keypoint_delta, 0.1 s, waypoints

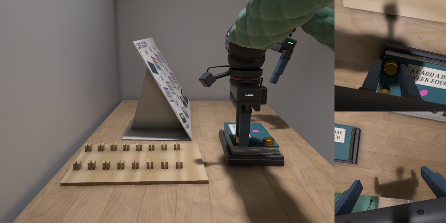R 286 129 899, -34 94 5, -28 -15 95, 110. L 165 231 629, 1 100 0, 7 0 100, 32. Base. Camera 1092, 0 26 96, 100 1 0

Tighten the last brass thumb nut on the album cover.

R500500500 L500499501457501484542500517 B500500500
